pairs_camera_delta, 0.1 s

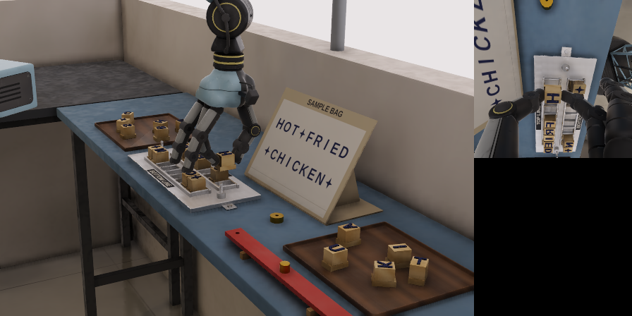R -24 -8 1412, -4 95 31, -88 11 -46, 24, tips 0 -25 176, 30 95 176, 0 22 178, -30 95 176. Camera 535, 0 -95 -33

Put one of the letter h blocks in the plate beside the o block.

position x=+0 y=+2 z=+1 grip=-15 thumb thumb_x=+0 thumb_y=+12 thumb_z=-4 index index_x=+0 index_y=+0 index_z=+0 middle middle_x=+0 middle_y=-19 middle_z=-7 ring ring_x=+0 ring_y=+0 ring_z=+0
